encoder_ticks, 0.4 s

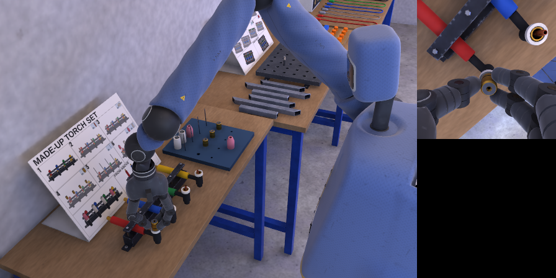R joints 141 -13 -118 102 -40 40 -15, 553 306 86, 0 -1 -100, -70 -72 0, 12, tips 0 -19 177, 15 16 178, -15 16 178. Torso joints 505. Base. Camera -79 963 998, 45 -68 -58, -86 -52 -5
3650,1902,707,3205,1597,2507,1874,12,0,-19,177,15,16,178,-15,16,178,505,0,0,2048

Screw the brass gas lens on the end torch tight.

3612,1919,744,3202,1526,2484,2143,0,0,-5,172,15,7,175,-15,4,175,507,0,0,2048
